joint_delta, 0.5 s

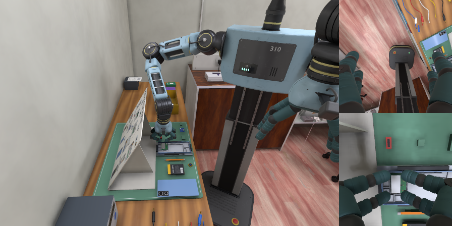R joints 23 77 -63 117 -121 70 104, 293 -346 50, -12 -7 -99, -51 86 0, 13, tips 19 -14 111, 19 15 111, -19 15 111, -19 -16 111. L joints 113 21 -98 68 -70 98 -43, 543 108 431, 0 0 -100, 0 -100 0, 112, tips 19 66 131, 19 -66 131, -19 -66 131, -19 66 131. Torso joints 857. Base. Camera 922 7 676, -75 -38 -54, -46 89 2

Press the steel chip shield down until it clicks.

R500500500500500500500487t500550506i500495529m500495529r500506529 B500500500
